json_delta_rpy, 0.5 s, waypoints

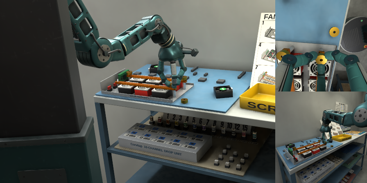R 431 -314 949, -1 0 -100, -60 80 0, 19, tips 0 -18 152, 15 9 152, -16 9 152. Base. Camera -956 -338 1444, 93 11 -35, 8 -99 -11

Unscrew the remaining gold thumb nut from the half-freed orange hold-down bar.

{"arm": {"position": {"x": 0.3, "y": 1.0, "z": 0.5}, "rotation": {"roll": 0.0, "pitch": -0.1, "yaw": -2.9}, "grip": 0.15, "thumb": {"thumb_x": 0.0, "thumb_y": -1.9, "thumb_z": 0.3}, "index": {"index_x": 1.6, "index_y": 1.4, "index_z": 0.5}, "middle": {"middle_x": -1.7, "middle_y": 1.4, "middle_z": 0.6}}}
